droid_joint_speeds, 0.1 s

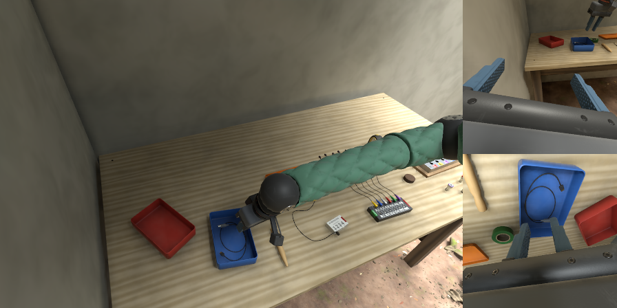R joints -4 67 -15 120 -137 76 -96, 589 -519 116, 30 -13 -94, 73 67 14, 34. L joints -13 11 -8 122 78 -48 99, 576 60 157, 54 -84 -7, -82 -49 -30, 110. Torso joints 842. Camera 575 -91 778, 12 -73 -68, -98 -19 4

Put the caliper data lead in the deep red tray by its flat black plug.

[0.49, -0.28, -0.45, -0.21, -0.04, 0.17, -0.73, 0.75, -0.01, 0.00, 0.00, 0.01, 0.00, 0.00, 0.00, 0.00, 0.000]
